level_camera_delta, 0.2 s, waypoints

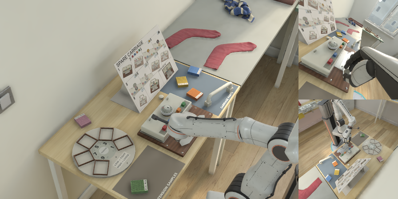R 158 1319 1123, -9 99 13, 53 -6 85, 17, tips 22 49 175, 33 87 177, 8 87 177, -15 61 80, -31 59 72. Base. Camera 1391, 1 70 72, 100 -1 0

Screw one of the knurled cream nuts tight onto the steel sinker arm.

R501500511500482496485t500507498i499496499m500496498r500500500l501499501 B500500500
